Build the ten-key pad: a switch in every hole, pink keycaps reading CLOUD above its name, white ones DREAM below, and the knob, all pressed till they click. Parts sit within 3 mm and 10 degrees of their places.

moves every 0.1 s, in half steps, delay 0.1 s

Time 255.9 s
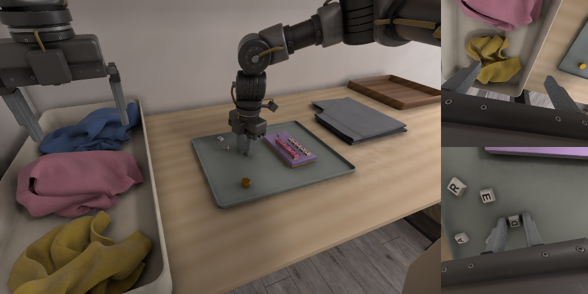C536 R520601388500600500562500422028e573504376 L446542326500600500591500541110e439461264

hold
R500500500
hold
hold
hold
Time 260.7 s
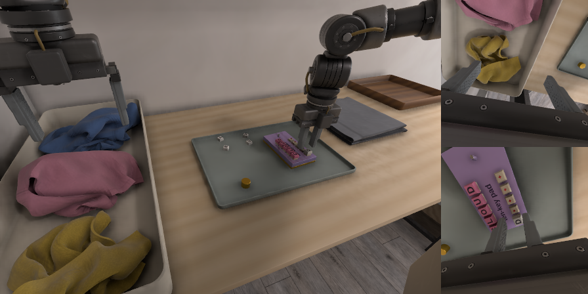C536 R564589382500600500598500519028e619501363 L446542326500600500591500541110e439461264

R438488545499586498500e434482533
R436494547500590500500e430484530
R437496549500592500500e427486527
R438500546500592500500
R436500547502592499500
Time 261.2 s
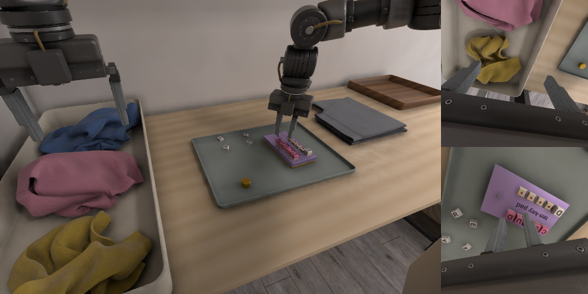C536 R549587393500600499584499446028e602497371 L446543326500600500591500541110e439461264

R434500548502592499500
R436502547500592500500
R436508547501592502500e425502513
R440514546501590502500e422502510
R447522540502582499500e427510508
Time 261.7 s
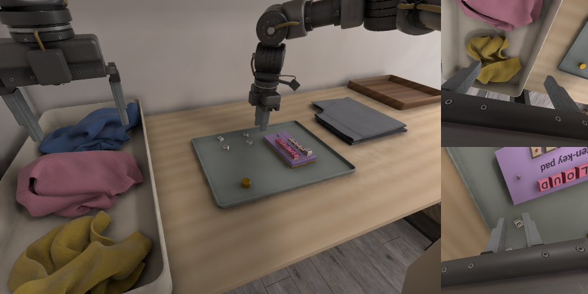C536 R532588405500600500519500402028e583498375 L446542326500600500591500541110e440461264

R457528531502572499500e439522505
R472530520500556500500
R487524512500540500500
R495514505500520500500
hold
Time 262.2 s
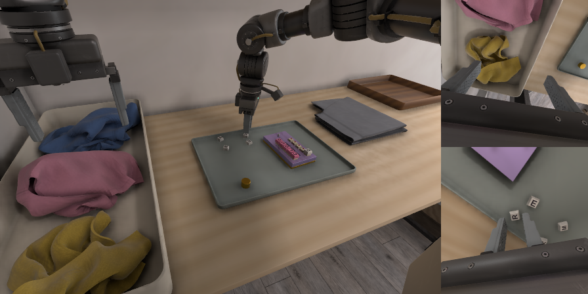C536 R524594411500600499469500405028e569502376 L446542326500600500591500541110e439461264

hold
hold
hold
R499516498500502500500
R499528498
R499532498
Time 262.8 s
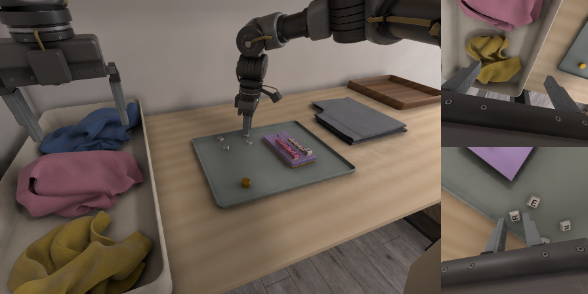C536 R524596411500600500467500406028e568504376 L446542326500600500591500541110e439461264

R498524501
R500514500
hold
hold
R500498500502500499472
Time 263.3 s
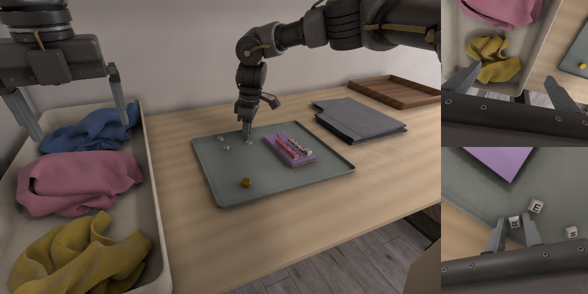C536 R524601411500600500467500406028e567507376 L446542326500600500591500541110e439461264

R498500501
hold
hold
hold
hold
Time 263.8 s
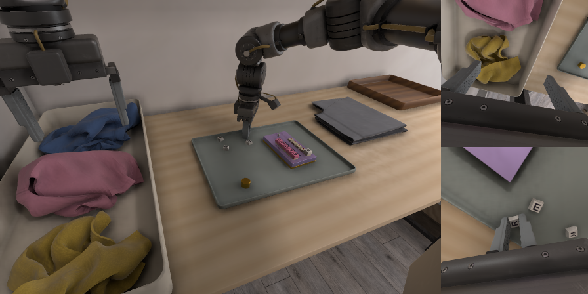C536 R524601412501600500467500406017e567507376 L446542326500600500591500541110e439461264

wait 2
R501482498500492500500
R503466497500482500500
R512452492500460500500
R522450483498440501500
R539454475498422501500e553456497
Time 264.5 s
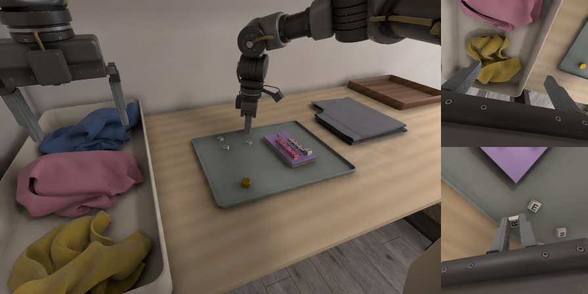C536 R525594411500600501485501401017e569503376 L446542326500600500591500541110e439461264

R551462467500412500500
R559474460500408500500
R563484457500408500500
R565492457499408498500
R565496457499406498500
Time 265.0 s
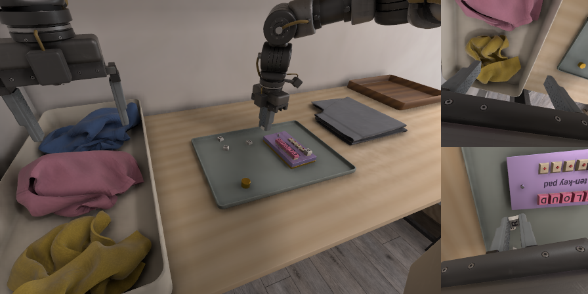C536 R539587402500600501558501419017e586495375 L446542326500600500591500541110e439461264

R564500455500406500500e571494480
R564500455498408501500
R565500457500408500500
R563502457499408498500
R558508461499416498500
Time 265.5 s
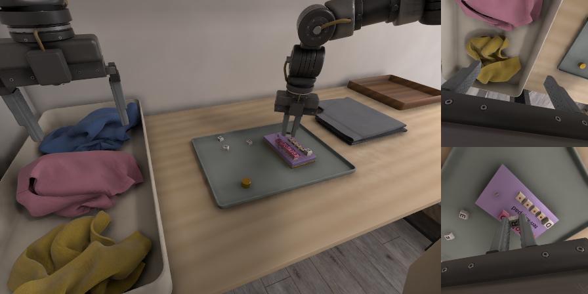C536 R555587391500600500599500486017e605495369 L446542326500600500591500541110e439461264

R548512466500426500500
R535516478500444500500
R521516486500460500500
R509510493500480500500
R501504498500492500500
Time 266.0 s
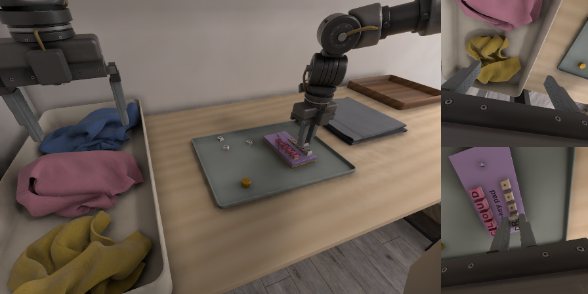C536 R565590385500600500593500537017e616498364 L446542326500600500591500541110e439461264

hold
hold
hold
R500504500
R500508500
R500512500
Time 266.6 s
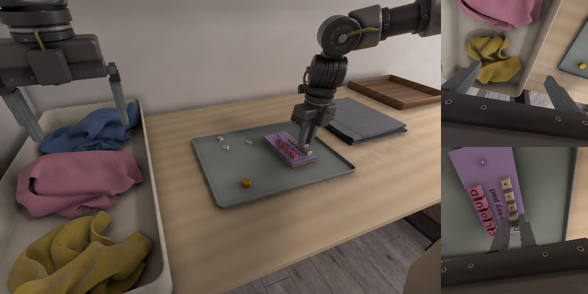C536 R565591384500600500593500538017e617499364 L446542326500600500591500541110e439461264

R498514501
R498516501
R500518500
R500518500
R500524500
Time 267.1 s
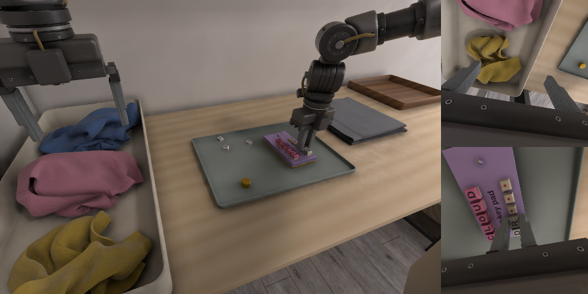C536 R564594384500600500593500538017e616500365 L446542326500600500591500541110e439461264

hold
R502522499
hold
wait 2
R502510499
R502502499498500499511
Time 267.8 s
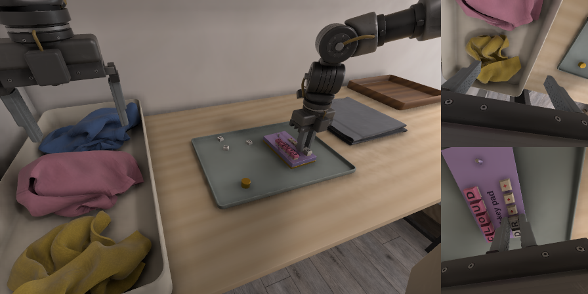C536 R564594384500600501593500538017e616500365 L446542326500600500591500541110e439461264

R502500499
hold
hold
R498494501
R496480501501506502500
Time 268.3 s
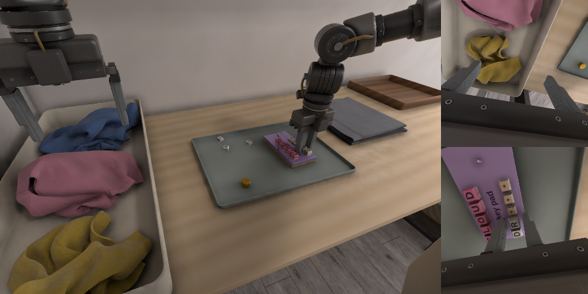C536 R565595384501600500593499538028e615500365 L446542326500600500591500541110e439461264

R487464506501514502500
R465462514500536500500
R434470525500560500500
R410484536499578498500
R397494541500588500500
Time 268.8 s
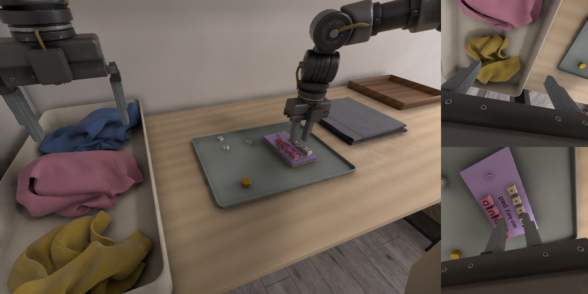C536 R558588387500600500599500515028e610497367 L447542326500600500591500541110e440461264

R394502544500592500500
R396508544500592500500
R406518537500582500500e400506520
R421528530501574502500e412514512
R450534520500556500500
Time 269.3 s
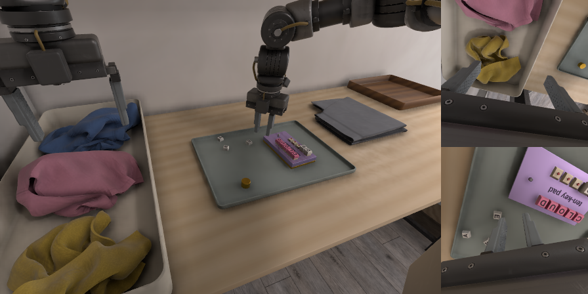C536 R532589398500600500582500442028e583496375 L446542326500600500591500541110e440461264

R472532512500540500500
R491520505502520499500
R499508502502508501500
hold
hold
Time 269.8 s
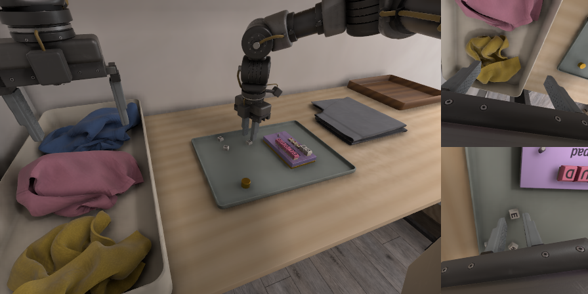C536 R525595401500600500560500420028e574500376 L446542326500600500591500541110e440461264

hold
R500514500
R502528499
R502532499
R500524500
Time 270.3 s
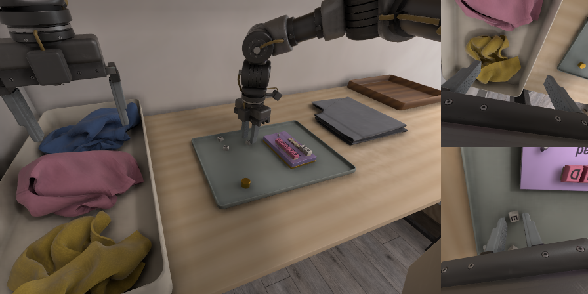C536 R525598401500600500560500420028e574502376 L446542326500600500591500541110e440461264

hold
R499504498
hold
R502500499500500500472
R500500500
hold
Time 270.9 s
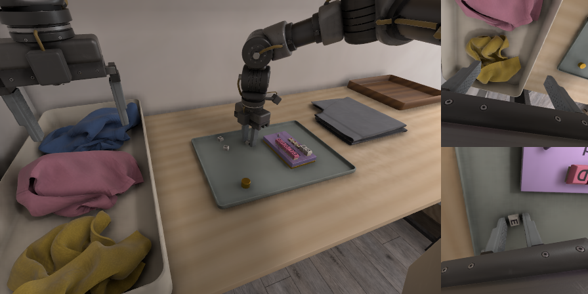C536 R525601401500600500560500420028e574504376 L446542326500600500591500541110e440461264

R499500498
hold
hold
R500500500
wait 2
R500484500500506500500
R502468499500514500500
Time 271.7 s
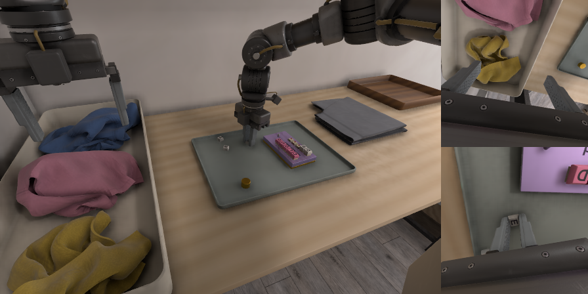C536 R525601401500600500560500420017e574504376 L446542326500600500591500541110e440461264

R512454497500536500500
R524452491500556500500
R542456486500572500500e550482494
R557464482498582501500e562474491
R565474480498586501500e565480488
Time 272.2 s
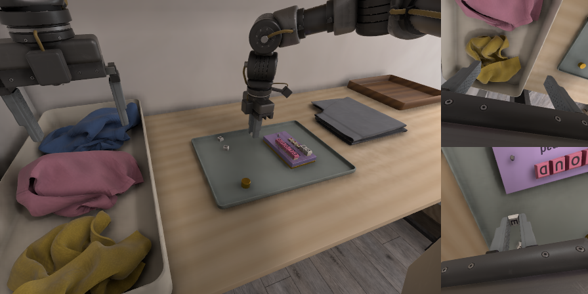C536 R530591399500600501528501404018e581500376 L446542326500600500591500541110e440461264

R568484477498586501500e573494486
R568492477500586500500
R570498476500586500500
R570502476499586498500
R570500476498586501500
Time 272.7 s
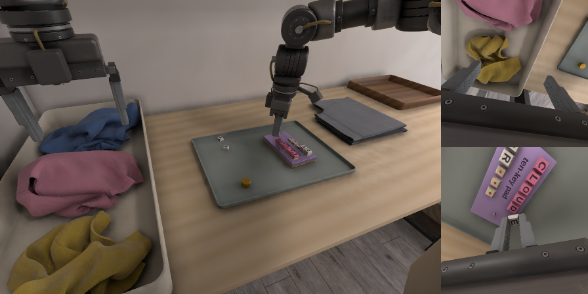C536 R547587394500600501455500410017e599499372 L446542326500600500591500541110e439461264

R563504480500578500500
R553508483500568500500
R536514488500552500500
R523516492500536500500
R509510495500518500500
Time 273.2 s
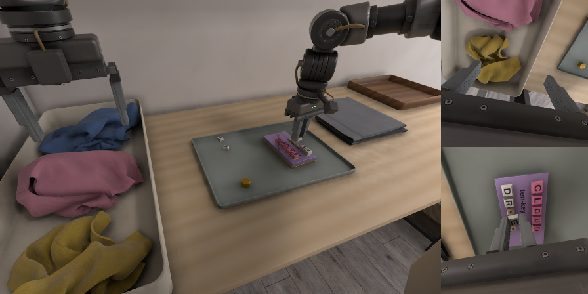C536 R561589389500600500411500454017e613502366 L446542326500600500591500541110e439461264

hold
R500500500500502500500
hold
hold
R500504500
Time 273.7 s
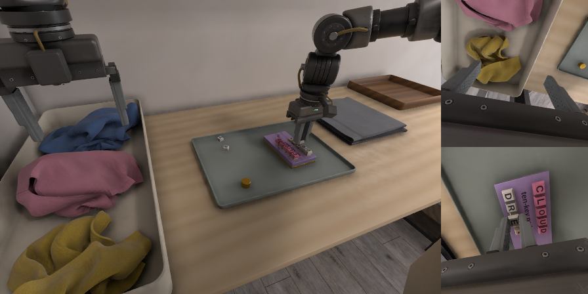C536 R563590389500600500407500462017e615502366 L446542326500600500591500541110e439461264

R501508498
R501512498
R502514499
R500512500
R500510500
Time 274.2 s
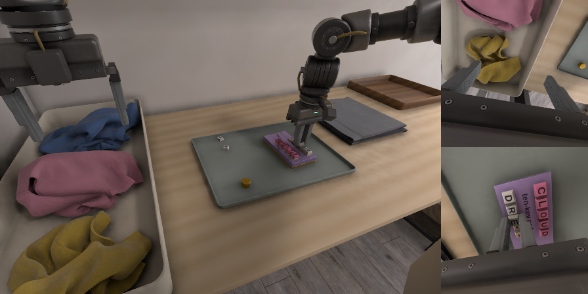C536 R563592389500600500407500462017e614503366 L446542326500600500591500541110e439461264

hold
hold
hold
R501502498498500501510
R501502498498500501504
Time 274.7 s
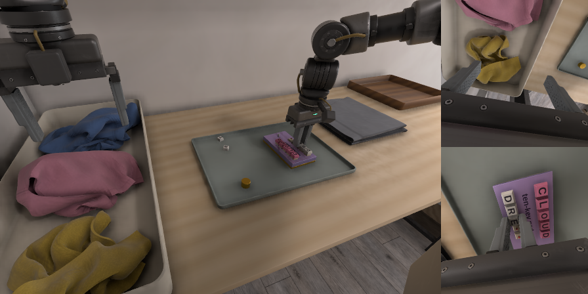C536 R563593389500600501407500462017e614503366 L446542326500600500591500541110e439461264

hold
R500500500
R500498500
R498486501
R498476501
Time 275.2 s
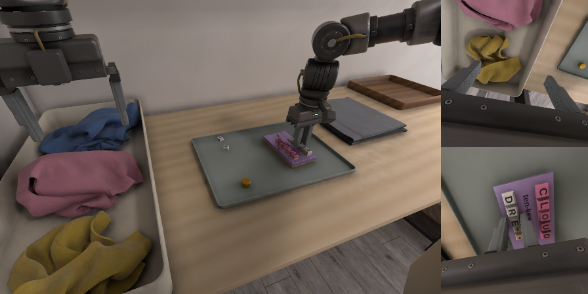C536 R563594389500600500407500462021e614504366 L446542326500600500591500541110e439461264

R500478500
R499488498
hold
hold
hold
R500500500500500500487
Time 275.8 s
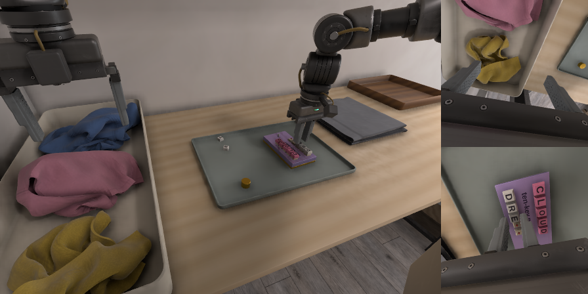C536 R563590389500600500407499462021e615503365 L446542326500600500591500541110e439461264

hold
hold
hold
hold
hold
R500504500
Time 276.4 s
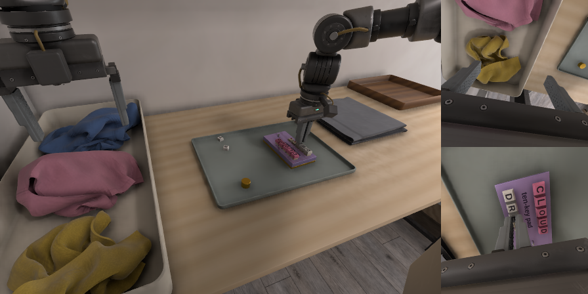C536 R563590389500600500407499462006e615503365 L446542326500600500591500541110e439461264

R500512500
R500520500
R499524498
R501528498e493500504 Le502500499
R502528499499500498500e493500504
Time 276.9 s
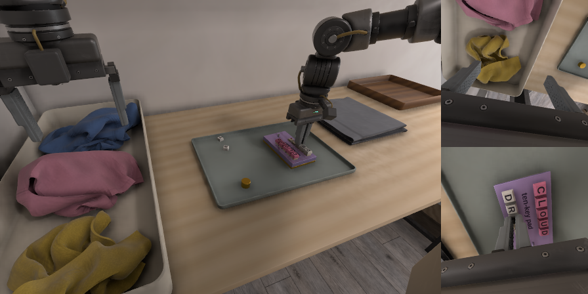C536 R563592389500600501407500462006e614503366 L446542326500600500591500541110e439461264

hold
hold
hold
R502508499498500501522
R496490501498498501500
R471476508498494501500
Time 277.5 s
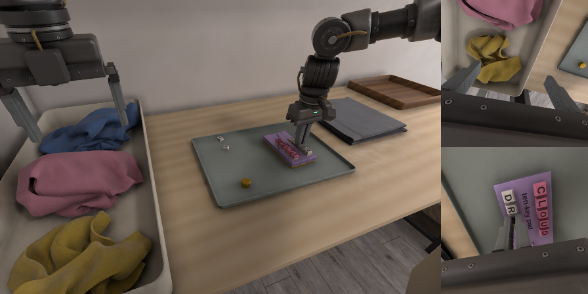C536 R563592389500600501407501462006e614502366 L446542326500600500591500541110e440461264

R438466515500490500500
R410472521500488500500e416470534
R395484525500486500500e396466536
R391494533500484500500
R393500532500484500500
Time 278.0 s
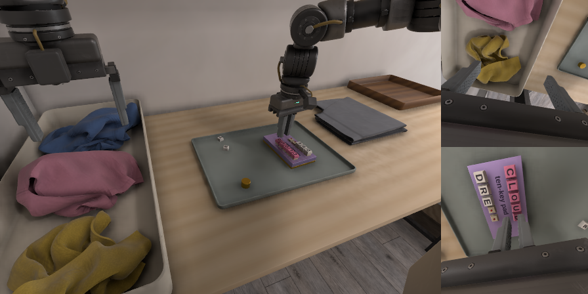C536 R547586393500600500411500455020e599497372 L446542326500600500591500541110e440461264

R392502530500486500500
R392500528500486500500
R390502529500484500500
R392508530502484499500
R406520527502486501500
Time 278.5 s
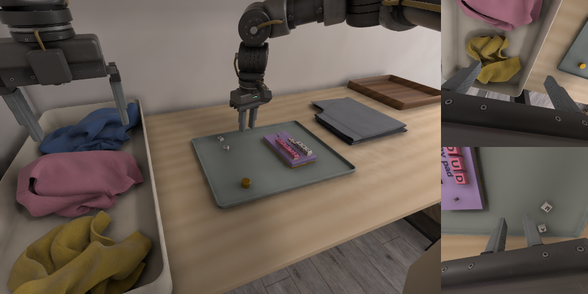C536 R519587401500600499418500443028e570496376 L446542326500600500591500541110e440461264

R423530522501488502500e407516489
R452536514500492500500
R472532510502494499500
R490522503
hold
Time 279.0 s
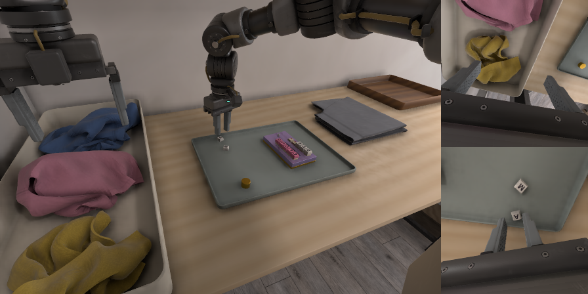C536 R502594406501600499423500436028e548501373 L446542326500600500591500541110e440461264

hold
hold
hold
R500514500
R499528498500498500500
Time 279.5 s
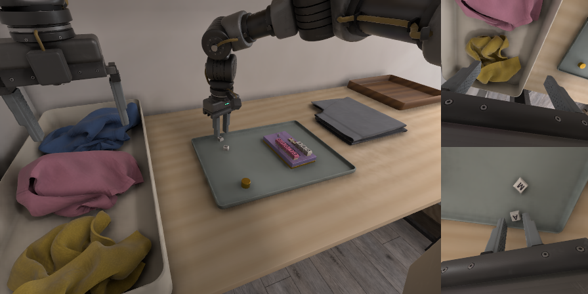C536 R502595406500600500424500435028e548502373 L446542326500600500591500541110e440461264

R501534498
R499524498
R499514498
hold
hold
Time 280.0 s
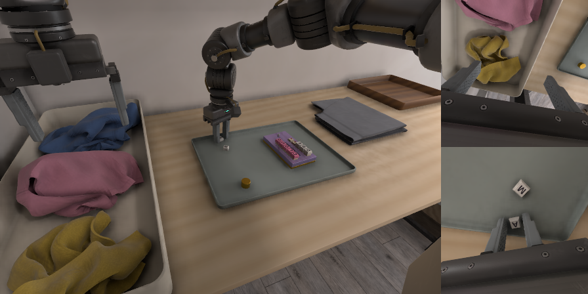C536 R502601405500600500424500435028e547506373 L446542326500600500591500541110e440461264

R500498500500500500472
hold
hold
R500500500
hold
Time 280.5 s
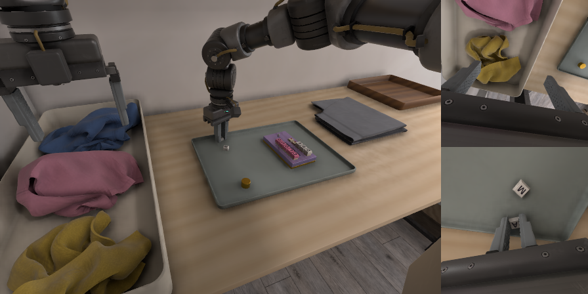C536 R502601406500600500424500435017e547506373 L446542326500600500591500541110e440461264

hold
R503498489
R502496479
R501498481
R500500492
hold
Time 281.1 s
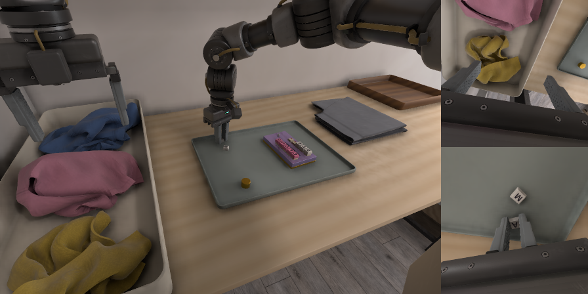C536 R502600403500600500424500435017e549505374 L446542326500600500591500541110e440461264

hold
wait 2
R499500498500500500511
hold
R500500500
hold
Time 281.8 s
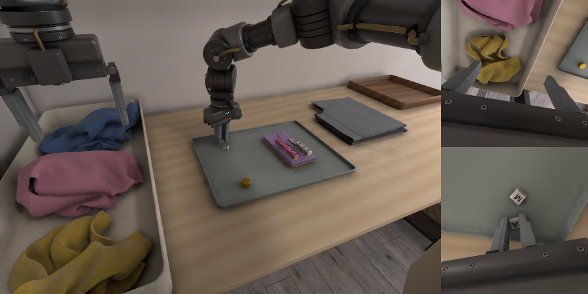C536 R502601403500600500424500435018e549505374 L446542326500600500591500541110e440461264

R502498499
R500490500500492500500
R500482500501482502500
R499482498500462500500
R501488498500442500500
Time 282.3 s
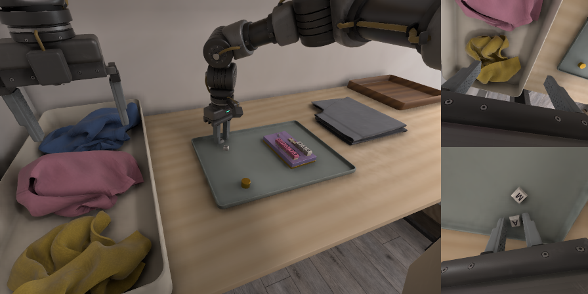C536 R502599403500600500428500431028e550504374 L446542326500600500591500541110e440461264

R498490501500426500500e493476498
R501490502500416500500e496474499
R498488501500412500500e498488499
R500488500500412500500e500488500
R501490502500414500500e500494500
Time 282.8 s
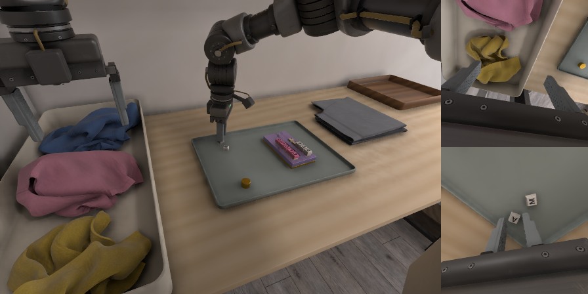C536 R502596403500600500483500401028e549499374 L446542326500600500591500541110e440461264

R499490502500414500500e500490500
R499496502500422500500e500500500
R497496503500430500500
R499500502500446500500
R500502500500462500500
